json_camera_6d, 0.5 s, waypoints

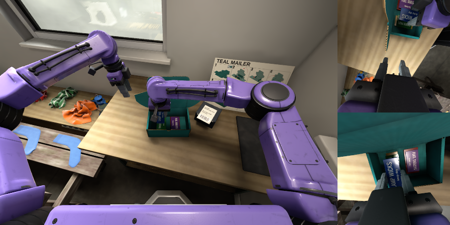R -41 9 637, 0 47 88, 100 0 1, 38. L -196 -98 580, 13 62 77, 0 78 -63, 33. Base. Head 0 52. Camera 635, 0 -62 -79
{"right": {"position": [-0.041, 0.009, 0.637], "rotation": [-0.004, -0.883, 0.469, 1.000, -0.001, 0.006], "gripper": 0.038}, "left": {"position": [-0.196, -0.098, 0.580], "rotation": [0.992, -0.080, -0.096, 0.003, 0.779, -0.627], "gripper": 0.033}, "base": [0.000, 0.000, 0.000], "head": [-0.001, 0.908]}

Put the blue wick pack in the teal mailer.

{"right": {"position": [-0.042, 0.048, 0.700], "rotation": [-0.005, -0.883, 0.469, 1.000, -0.002, 0.006], "gripper": 0.032}, "left": {"position": [-0.196, -0.098, 0.580], "rotation": [0.992, -0.081, -0.096, 0.003, 0.779, -0.627], "gripper": 0.033}, "base": [0.000, 0.000, 0.000], "head": [0.000, 0.908]}
